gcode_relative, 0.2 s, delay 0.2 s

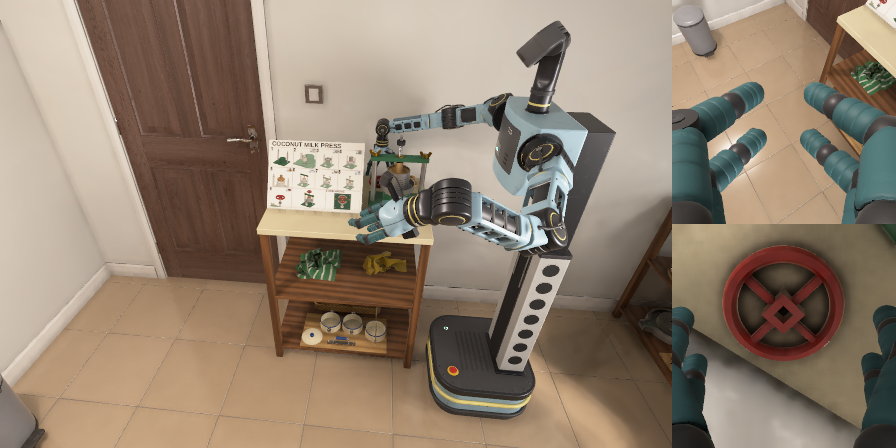R 507 -493 66, 0 0 -100, 76 65 0, 112, tips 19 -66 131, 19 66 131, -19 66 131, -19 -66 131. L 551 534 438, 70 -44 -56, -53 -85 0, 25, tips 19 20 131, 19 -21 131, -19 -21 131, -19 20 131. Base. Camera 532 1228 907, 9 -82 -56, -99 -11 0

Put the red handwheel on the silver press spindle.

T1 G91 G1 X0.1 Y0.1 Z-16.2
T2 G91 G1 X0.0 Y0.0 Z0.0 A0.0 B0.0 C0.0 S24.3
